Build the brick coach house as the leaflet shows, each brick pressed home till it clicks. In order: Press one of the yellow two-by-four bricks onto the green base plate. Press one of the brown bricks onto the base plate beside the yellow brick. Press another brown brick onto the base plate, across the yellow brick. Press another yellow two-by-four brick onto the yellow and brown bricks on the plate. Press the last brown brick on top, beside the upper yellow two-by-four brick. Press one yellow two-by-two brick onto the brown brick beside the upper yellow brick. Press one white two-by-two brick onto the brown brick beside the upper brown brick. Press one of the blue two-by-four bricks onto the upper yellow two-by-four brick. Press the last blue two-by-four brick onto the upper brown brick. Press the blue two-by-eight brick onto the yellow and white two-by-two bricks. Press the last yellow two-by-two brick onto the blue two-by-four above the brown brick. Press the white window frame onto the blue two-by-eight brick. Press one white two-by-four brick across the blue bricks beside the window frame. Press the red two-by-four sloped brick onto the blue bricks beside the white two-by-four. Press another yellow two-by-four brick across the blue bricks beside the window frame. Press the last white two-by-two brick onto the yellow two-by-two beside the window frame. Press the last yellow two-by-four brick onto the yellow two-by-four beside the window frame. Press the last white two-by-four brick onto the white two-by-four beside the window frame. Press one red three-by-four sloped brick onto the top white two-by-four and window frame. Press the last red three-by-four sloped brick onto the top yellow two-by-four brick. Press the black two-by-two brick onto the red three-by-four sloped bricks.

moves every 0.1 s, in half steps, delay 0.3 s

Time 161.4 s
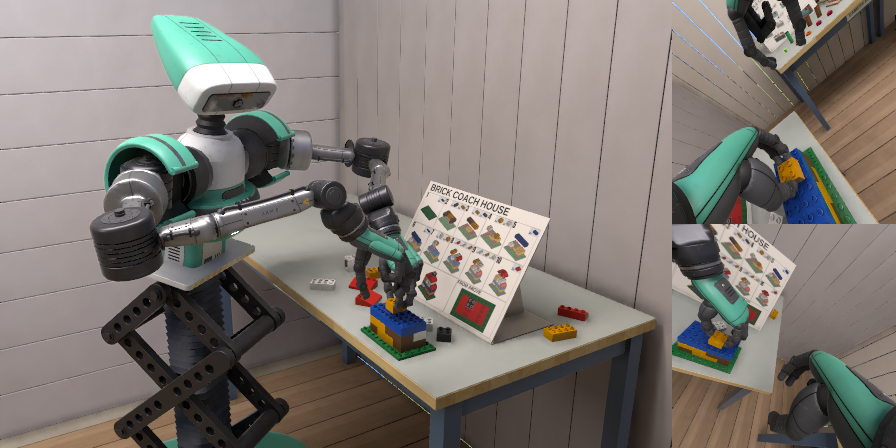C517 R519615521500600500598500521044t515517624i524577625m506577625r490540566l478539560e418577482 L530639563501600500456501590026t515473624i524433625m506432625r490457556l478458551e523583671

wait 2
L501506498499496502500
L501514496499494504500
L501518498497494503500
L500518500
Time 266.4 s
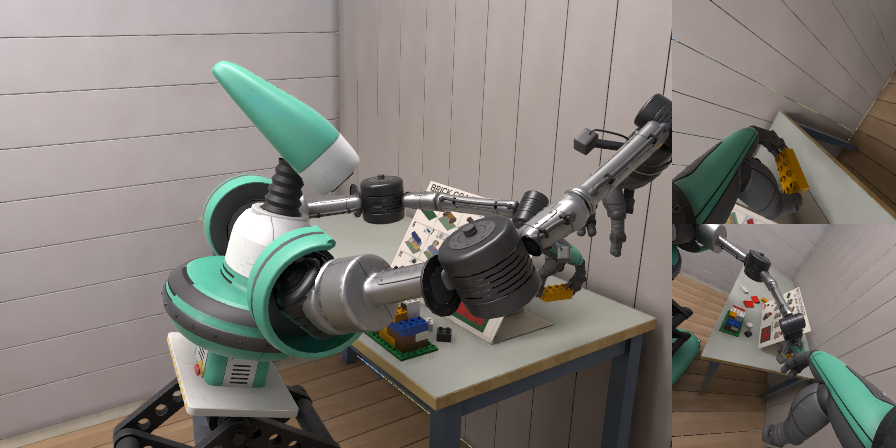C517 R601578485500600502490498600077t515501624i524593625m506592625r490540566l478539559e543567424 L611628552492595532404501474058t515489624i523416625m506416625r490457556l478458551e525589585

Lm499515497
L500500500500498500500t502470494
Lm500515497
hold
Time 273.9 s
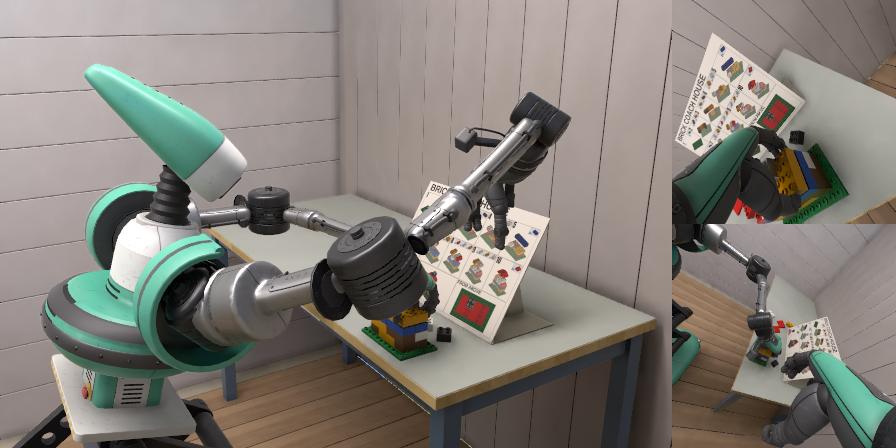C517 R558578493499600502475498597077t515501624i524593625m506592625r490540566l478539559e511566424 L539645557487595528412502452058t513490624i523417625m506417625r490457556l478458551e462597592

hold
hold
L498506501t506468494i499515499m499515497
L498500501
L499498502501502498500
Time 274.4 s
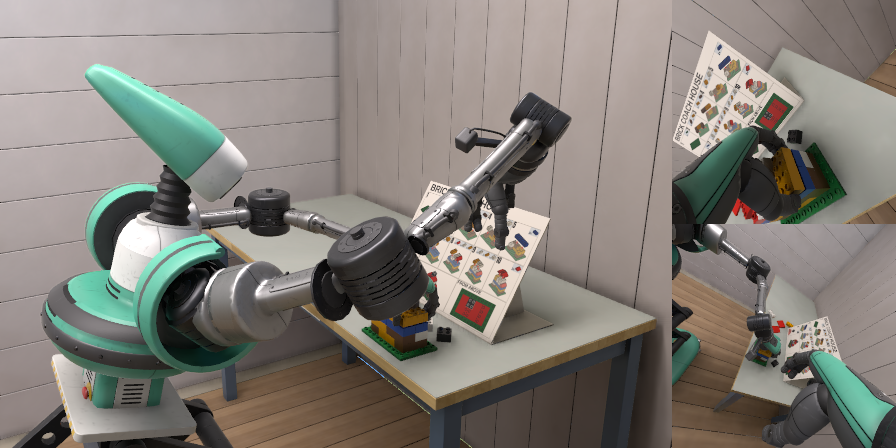C517 R558578493499600502475498597077t515501624i524593625m506592625r490540566l478539559e511567424 L539646557487595528412502452058t513489624i523417625m507417625r490457556l478458551e462597592

L499498502503502497500t506466493i499516498m499516496
hold
L499500502
L500504500501500498500
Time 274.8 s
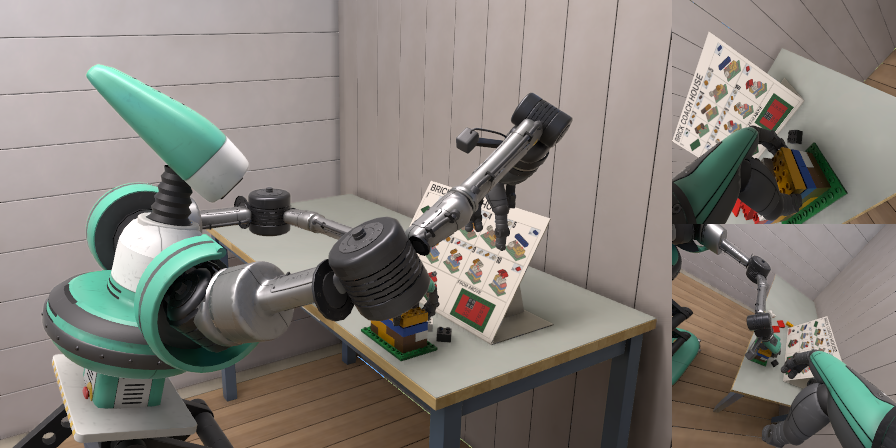C517 R559578494499600501475498597077t515501624i524593625m506592625r490540566l478539559e511567424 L539646557488595528412502453058t515489624i523417625m506417625r490457556l478458551e462597593

L500508500
hold
hold
hold
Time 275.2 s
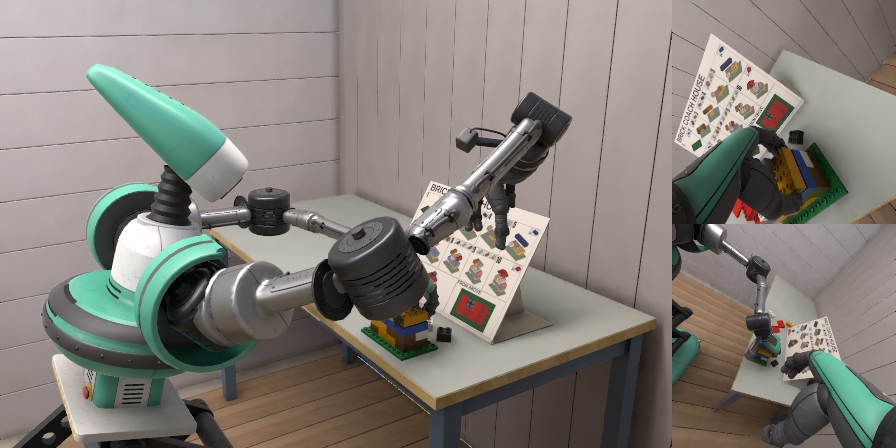C517 R559578493499600502475498597077t515501624i524593625m506592625r490540566l478539559e511567424 L539646557488595529412504453058t515489624i523417625m506417625r490457556l478458551e462597593

Lt503467493
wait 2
L500500500
L500496500
L499496502500502500500
L501498504500504500500
Lt503468494m500515497
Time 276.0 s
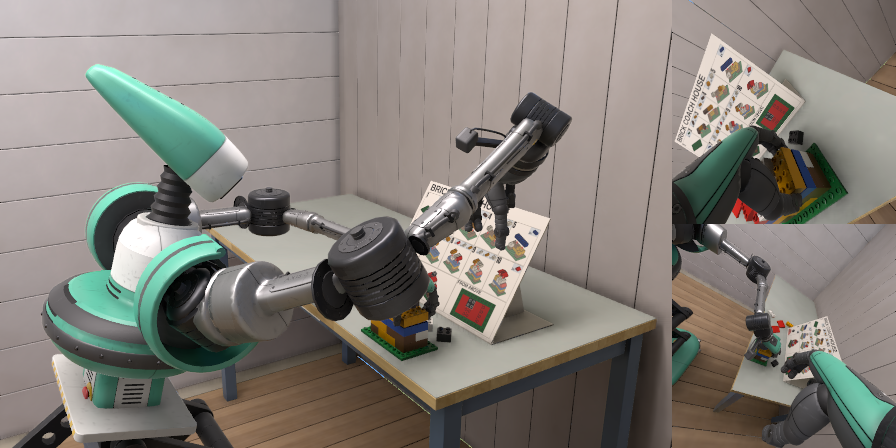C517 R558578493499600501475498597077t515501624i524593625m506592625r490540566l478539559e511567424 L539646557488595529412504453058t515489624i523417625m506417625r490457556l478458551e462597593

hold
L498502499
L498506499
Lt501469494
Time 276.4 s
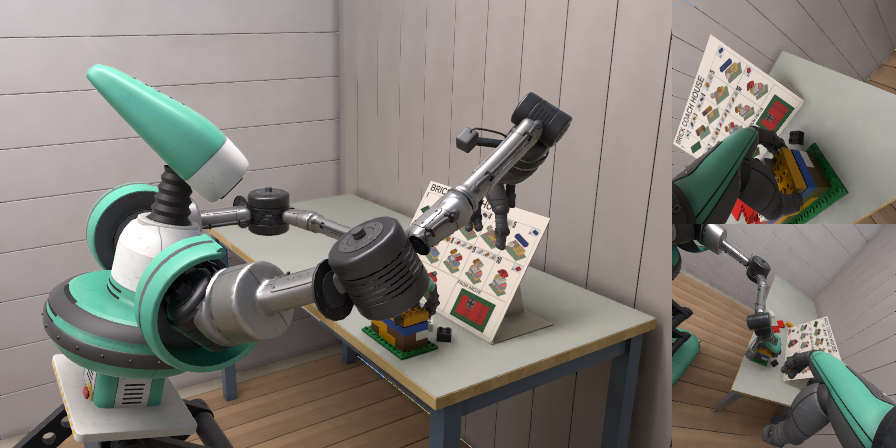C517 R559578494499600502475498597077t515501624i524593625m506592625r490540566l478539559e511567424 L539646558489595529411503455058t516489624i523417625m506417625r490457556l478458551e461597594

hold
hold
L500504500
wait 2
L500494500
L500478500
L500452500
L499430502501502498500e497464503
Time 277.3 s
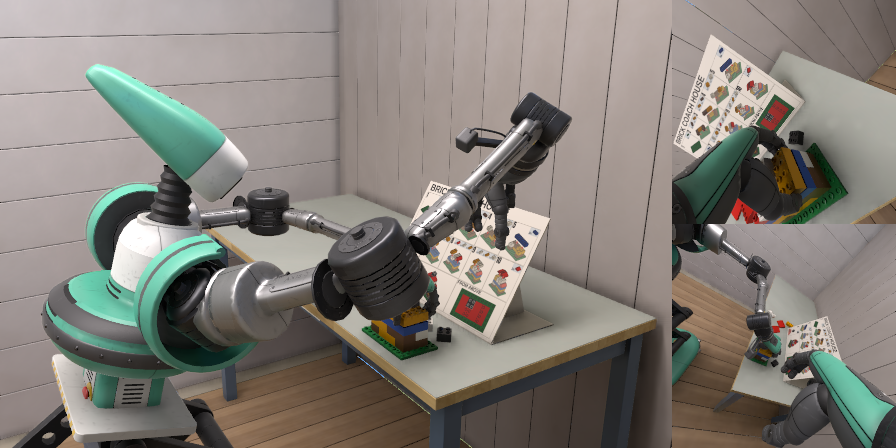C517 R558578493499600501475498597077t515501624i524593625m506592625r490540566l478539559e511567424 L539646558489595529411504454058t515489624i523417625m506417625r490457556l478458551e461598594

L496414513500512500500e486454519
L494406529502524501500
L490418557502544501500
L485436581500560500500
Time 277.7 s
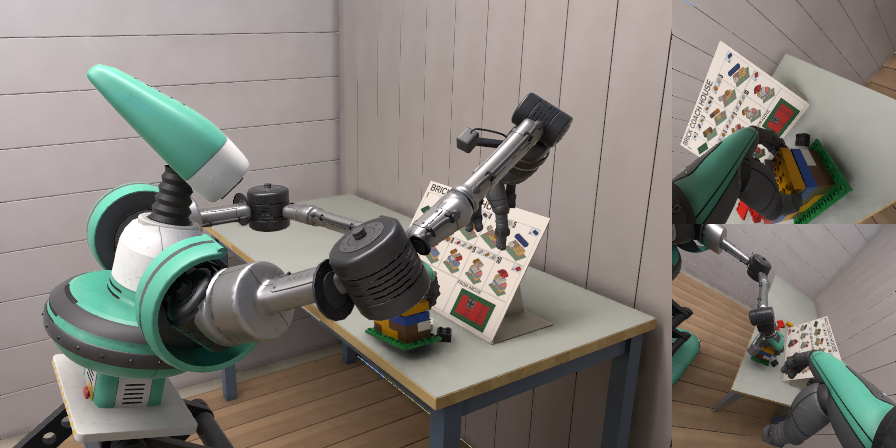C517 R559578494499600501475498597077t515501624i524593625m506592625r490540566l478539559e511566424 L539639558489595529411504455058t515489624i524417625m506417625r490457556l478458551e461594594

L479460604499566502500i499515499
L476474616499562502500e396508587
L471492623500554500500
L468504626500544500500
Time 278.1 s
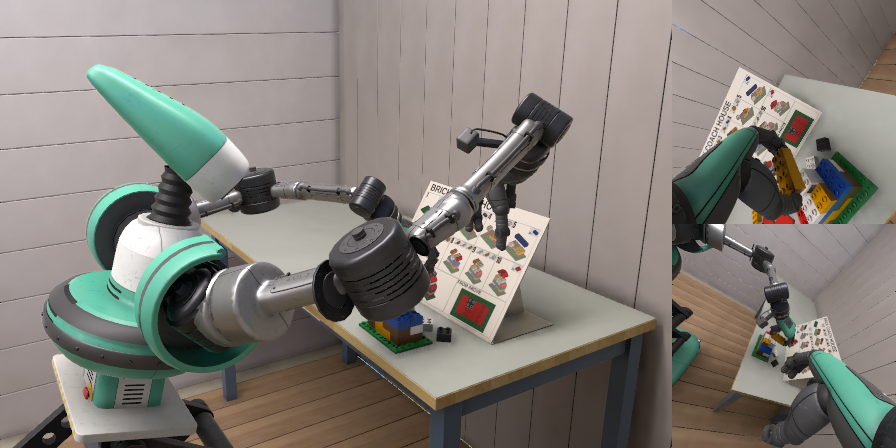C517 R559578493499600502475498597077t515501624i524593625m506592625r490540566l478539559e511567424 L538623568497595532402504480058t515489624i524417625m506417625r490457556l478458551e452588606

L464522629500536500500
L464530629501530502500
L458538625501526502500e420522527
L454540620500526500500e426518521
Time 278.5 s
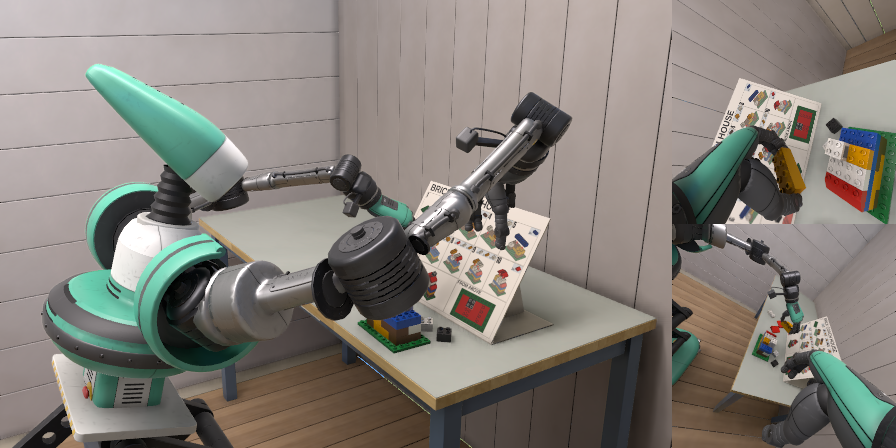C517 R559578494499600502475498597077t515501624i524593625m506592625r490540566l478539559e511566424 L533620591509594531402503518058t515489624i524417626m506417625r490457556l478458551e431591621

L448546618500526500500e425520516
L443550615500526500500
L440556610502526501500
L437558605502526501500
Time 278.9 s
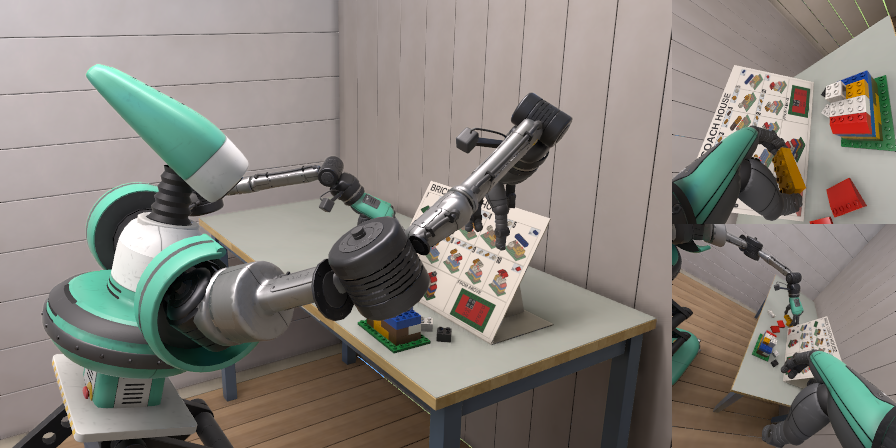C517 R559578494499600502475498597077t515501624i524593625m506592625r490540566l478539559e511567424 L525627617514594530407502537058t515489624i524417626m506417625r490457556l478458551e415596627

L434562602502526501500
L434564600500526500500
L439566591500524500500
L446566580502522501500e497516497
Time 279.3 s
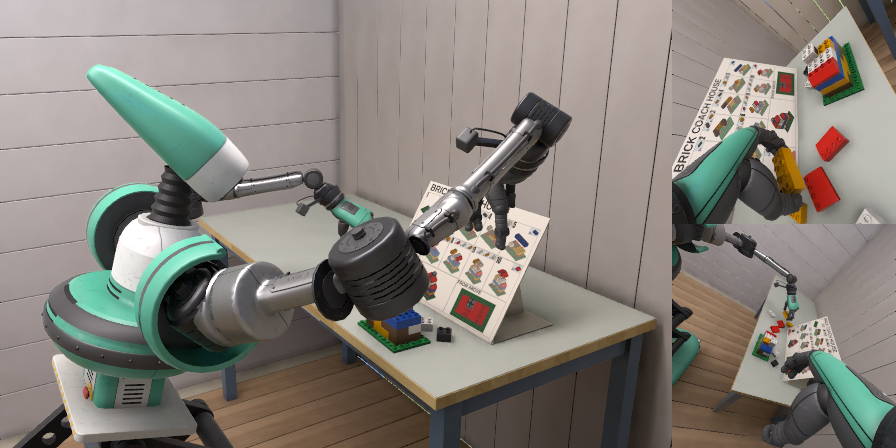C517 R559578494499600502475498597077t515501624i524593625m506592625r490540566l478539559e511567424 L514638639519594527415502553058t515489624i524417626m506417625r490457556l478458551e403600629

L457562563501518502500e507510498
L469554545501512502500e507512496
L483542524502506501500
L491528510502504501500
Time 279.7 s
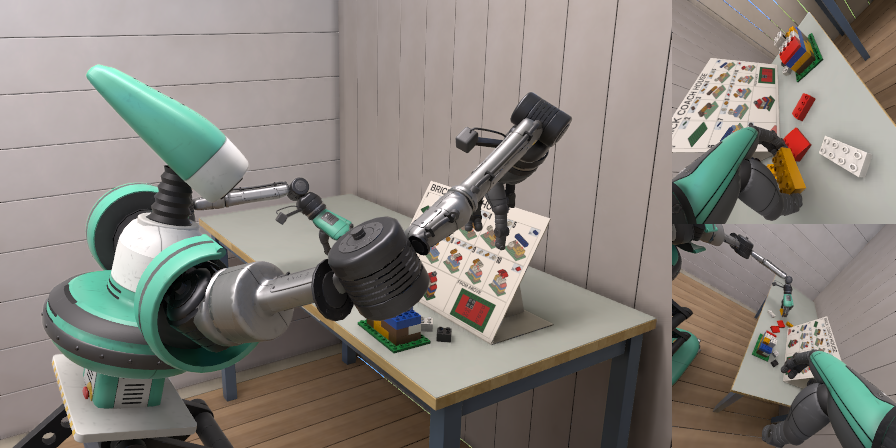C517 R559578494499600501475498597077t515501624i524593625m506592625r490540566l478539559e511567424 L502651657523594523425502566058t515489624i524417626m506417625r490457556l478458551e400605629

L497514503
hold
hold
hold
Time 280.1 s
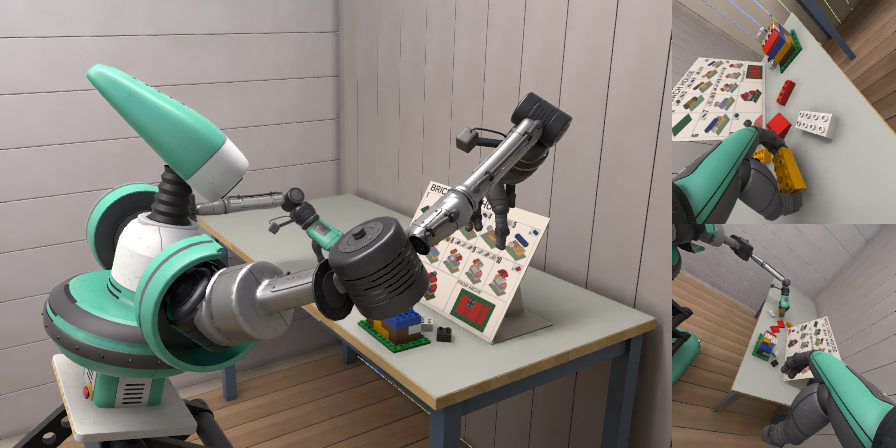C517 R559578494499600501475498597077t515501624i524593625m506592625r490540566l478539559e511567424 L498660664524594523429501570058t515489624i524417626m506417625r490457556l478458551e401607628

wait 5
L498504499
L498508499
L500510500
L500508500
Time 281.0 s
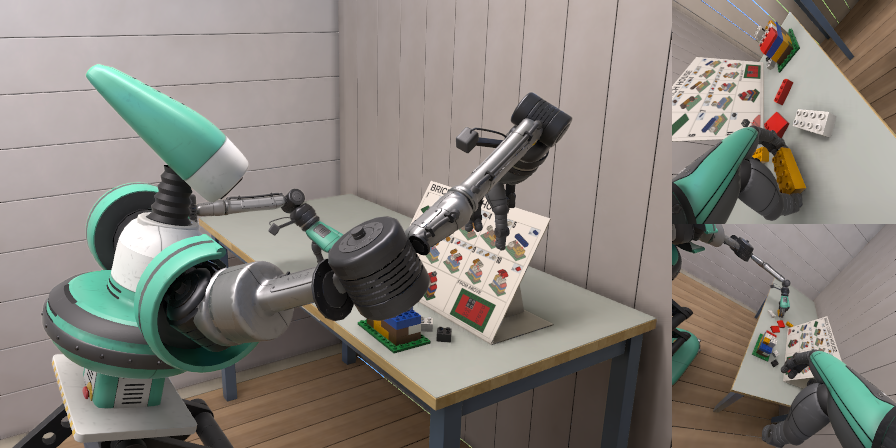C517 R559578494499600501475498597077t515501624i524593625m506592625r490540566l478539559e511567424 L498661664524594523429501570058t515489624i524417626m506417625r490457556l478458551e401607628

L500510500
L500500500
L500498500
hold
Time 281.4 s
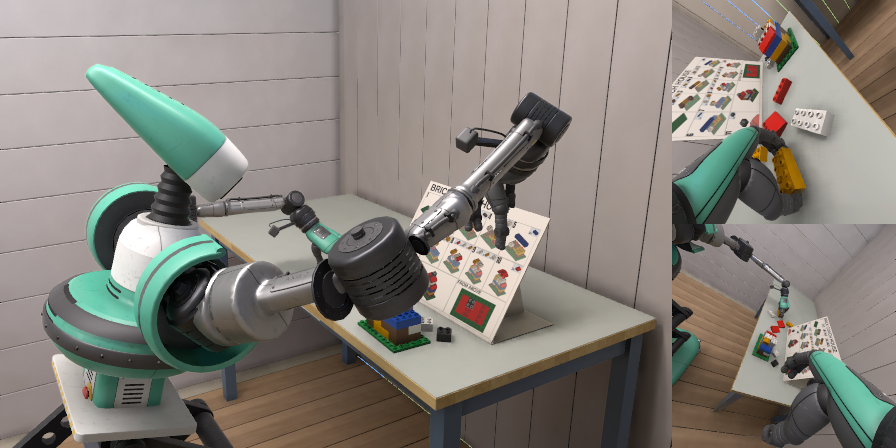C517 R558578493499600502475498597077t515501624i524593625m506592625r490540566l478539559e511566424 L498662664524594523429501570058t515489624i523417626m506417625r490457556l478458551e401608628

hold
hold
hold
Lt500479497i499510499m500510498
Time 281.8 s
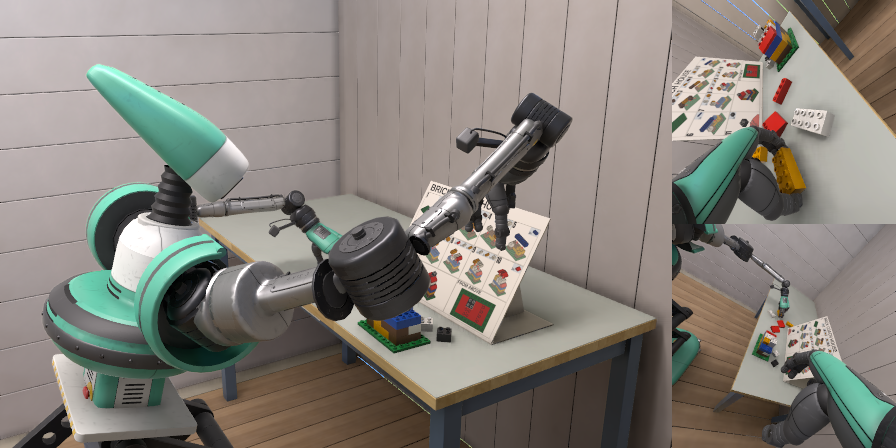C517 R559578494499600501475498597077t515501624i524593625m506592625r490540566l478539559e511567424 L498662664524594523429501570058t515489624i524417626m506417625r490457556l478458551e402608628

Lt500495500i500502500m500502500
Lt500501500i500499500m500499500
Lt500501500i500499500m500499500
Lt500501500i500498500m500498500
Lt500502500i500497500m500498500
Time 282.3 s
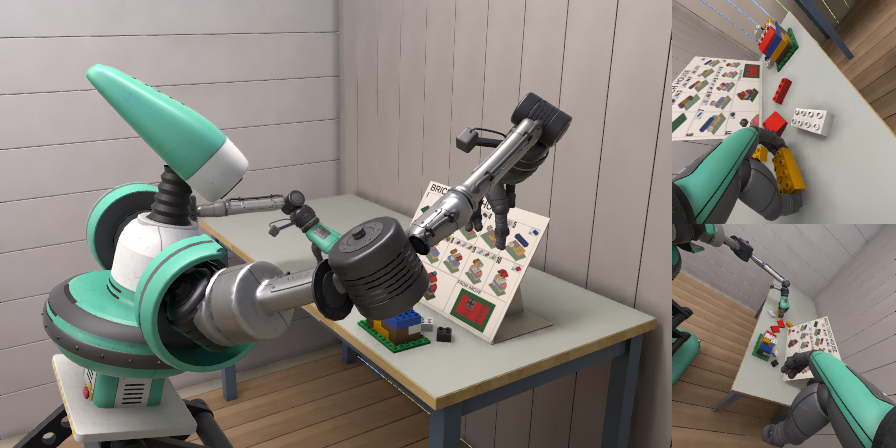C517 R559578494499600501475498597077t515501624i524593625m506592625r490540566l478539559e511567424 L498662664523594523429501570060t514491624i524416625m506416625r490457556l478458551e401608628

Lt501508500i500493500m500493500r500501502l500501501
Lt501508500i500492500m500492500r500503503l500500503
Lt500506500i500496500m500495500r500502506l500501503
Lt500501500m500499500r500501504l501502506
hold
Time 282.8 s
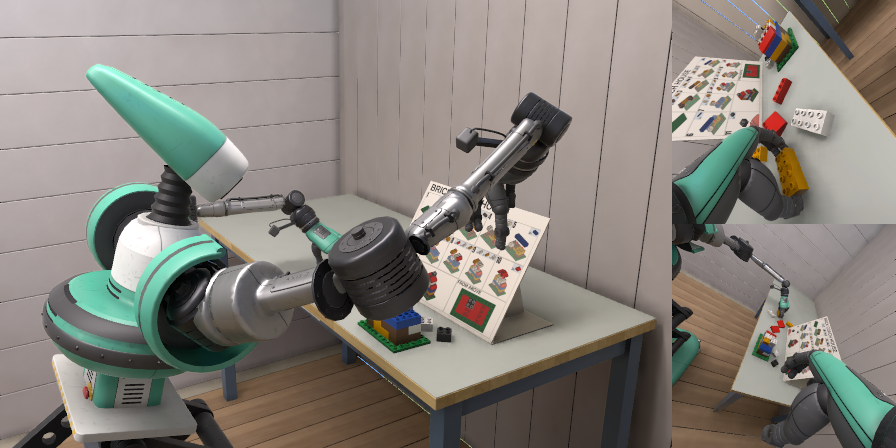C517 R559578494499600501475498597077t515501624i524593625m506592625r490540566l478539559e511567424 L498662664524594523429501570068t515494624i524412626m506412625r490457556l478458551e401608628

Lr500500502l500500503
Lr500500502l500500502
Lr500500502
Lr500500502
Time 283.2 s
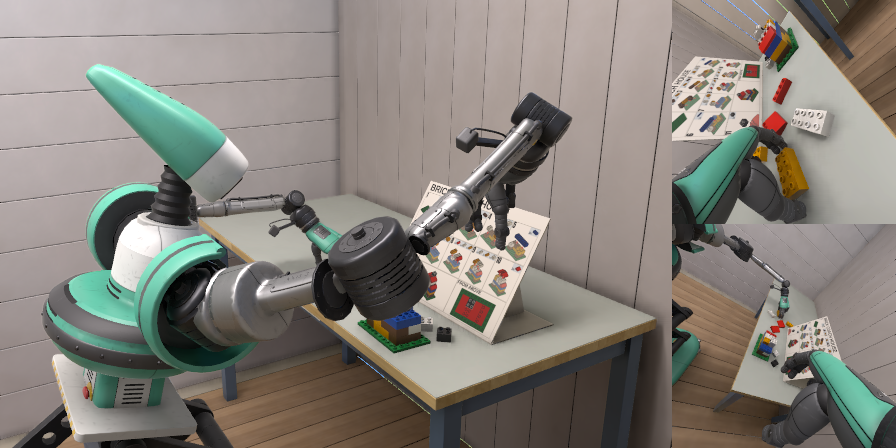C517 R559578494499600501475498597077t515501624i524593625m506592625r490540566l478539559e511567424 L498662664524594523429501570077t515499624i524407626m506407625r490460561l479461557e401608628

Lt500501500i500499500m500499500r500500502
L498492499t500507500i500493500m500493500r500500502
L498482499t500510500i500489500m500489500
L498462499r500500501
L497446497
L478440483498496501500t500501500
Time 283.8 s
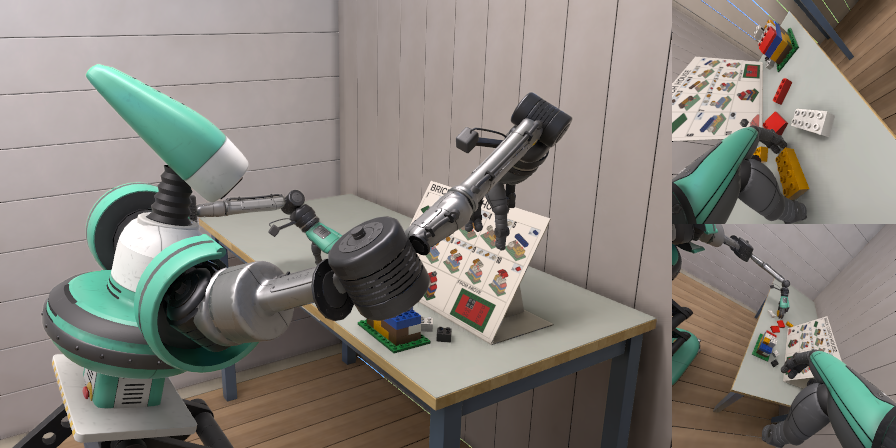C517 R559578494499600501475498597077t515501624i524593625m506592625r490540566l478539559e511567424 L498661664523594523429501570085t515503624i524403626m506404625r490460565l478461559e401608628

L450448463492492506500
L419464454492488508500
L400482455492488508500
L391498461492488506500
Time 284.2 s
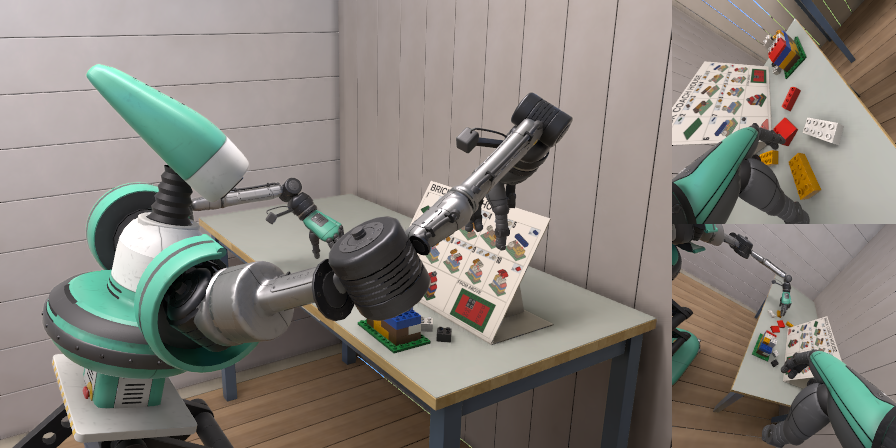C517 R559578494499600501475498597077t515501624i524593625m506592625r490540566l478539559e511567424 L495651662522595522428501569096t515509624i524396625m506397625r490460566l478461559e398605629

L389506466490488506500
L398510471492488506500
L411510477493490504500
L434508483495492503500
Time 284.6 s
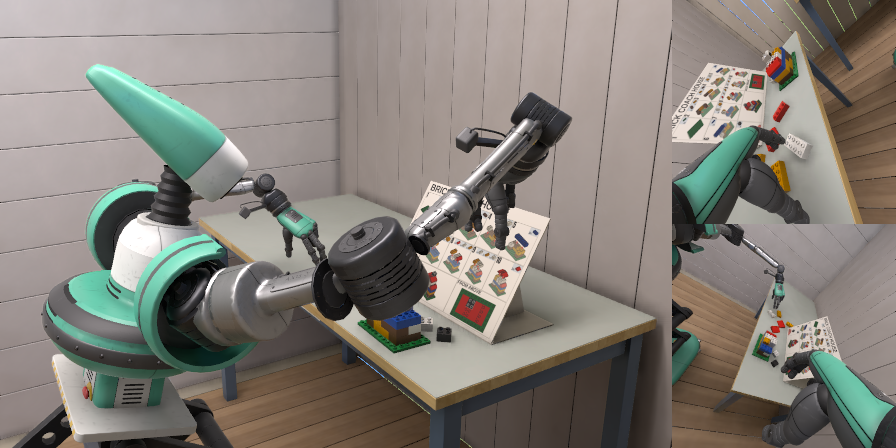C517 R558578494499600501475498597077t515501624i524593625m506592625r490540566l478539559e511567424 L472648653516597519421501562096t515509624i524396625m506397625r490460566l478461559e373597625

L453506489495494503500
L474504495
hold
hold
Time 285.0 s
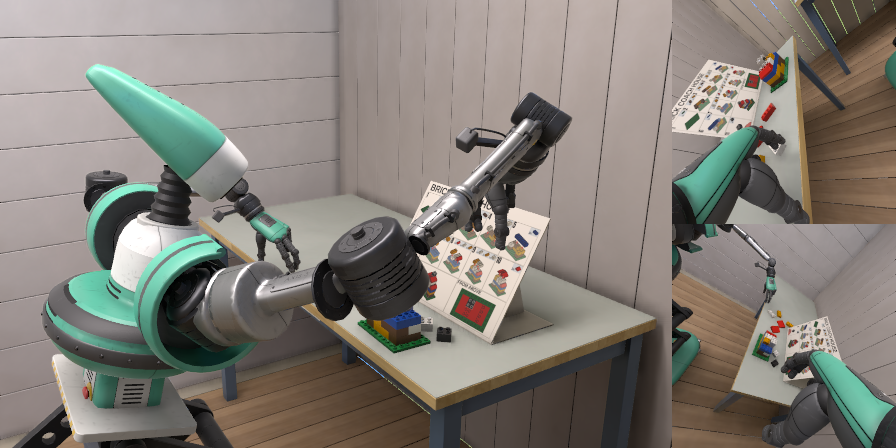C517 R558578493499600502475498597077t515501624i524593625m506592625r490540566l478539559e511567424 L459650649513598516418501557096t515509624i524396625m506397625r490460566l478461559e362592620

hold
hold
R498496499 L500498500
R498488499e506506502 L500488500e498496499
R496474499e511504505 L498474499e496480499
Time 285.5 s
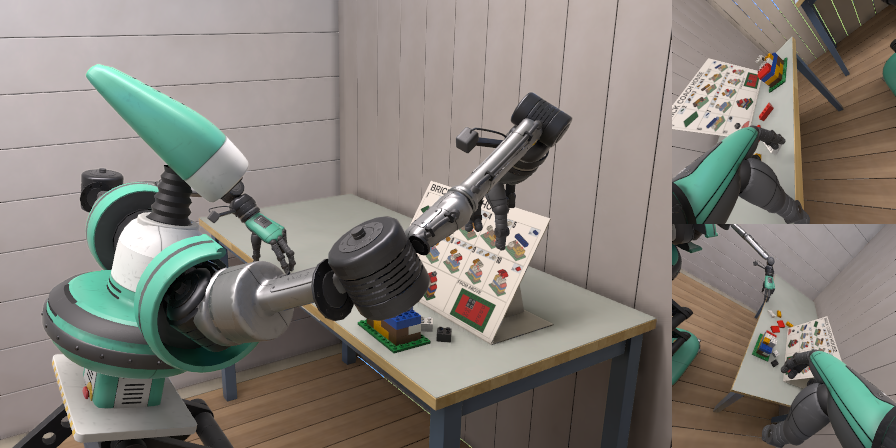C517 R559578494499600501475498597077t515501624i524593625m506592625r490540566l478539559e511567424 L457650649512598515418501557096t515509624i524397625m506397625r490460566l478461559e360591618

R496460499501500498500e509494507 L500458500502500499500e496462499
R494452498e506480510 L498452499e498452499
R496444499e506474516 L499444498e498452499
R498442499e503468518 L500442500e498452499
